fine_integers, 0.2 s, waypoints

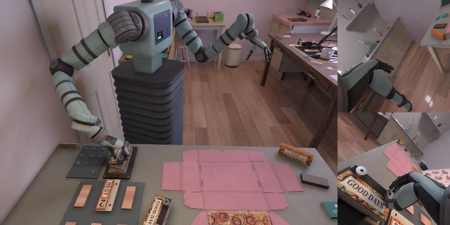R 97 -517 903, 0 1 -100, 97 24 0, 28, tips 13 20 104, 20 60 105, 6 60 105. L 524 184 1116, 0 0 -100, -100 0 0, 81, tips 13 10 103, 18 -89 104, 3 -90 105. Base. Camera 527 -976 1519, -34 75 -57, 92 40 -3
9737,-51727,90294,-19284,-24757,-69,2753,1269,1953,10433,1996,5954,10528,568,5978,10518,52389,18410,111629,22220,-22208,-25,8060,1277,1033,10332,1779,-8904,10426,345,-8952,10525,0,0,0

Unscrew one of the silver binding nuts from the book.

9753,-51647,89967,-20243,-24053,0,2010,1269,2335,10432,2021,5471,10529,555,5507,10519,52411,18373,111631,22217,-22208,-18,8060,1277,1033,10332,1779,-8904,10426,345,-8952,10525,-1,3,-1
